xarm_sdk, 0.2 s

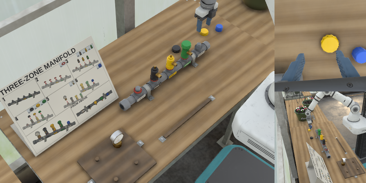R 585 -241 68, -1 0 -100, -9 -100 0, 60. Base. Camera -47 947 1228, 41 -46 -79, -75 -67 0
arm.set_servo_cartesian([585.0, -241.5, 67.6, -179.9, 0.8, -5.2])
arm.set_gripper_position(461)
base.move(0.0, 0.0, 0.0)

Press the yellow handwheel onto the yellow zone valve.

arm.set_servo_cartesian([589.8, -262.6, 52.4, -179.9, 0.1, -5.6])
base.move(-0.2, 0.0, 0.0)
